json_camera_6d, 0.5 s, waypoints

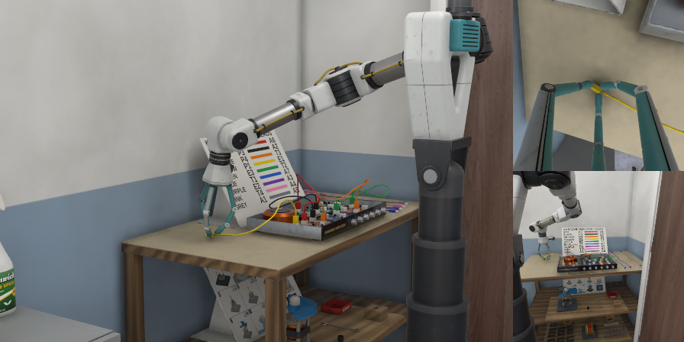R -125 172 2153, -11 96 26, 63 27 -73, 19, tips 0 -19 199, 10 6 198, -14 8 198. Base. Camera 1345, 0 -99 -15
{"arm": {"position": [-0.125, 0.172, 2.153], "rotation": [0.767, -0.080, 0.636, 0.631, 0.267, -0.728], "gripper": 0.019, "thumb": [0.000, -0.019, 0.199], "index": [0.010, 0.006, 0.198], "middle": [-0.014, 0.008, 0.198]}, "base": [0.000, 0.000, 0.000]}

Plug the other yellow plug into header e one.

{"arm": {"position": [-0.126, 0.169, 2.152], "rotation": [0.735, -0.091, 0.672, 0.650, 0.378, -0.659], "gripper": 0.013, "thumb": [0.000, -0.016, 0.198], "index": [0.010, 0.006, 0.198], "middle": [-0.011, 0.006, 0.198]}, "base": [0.000, 0.000, 0.000]}
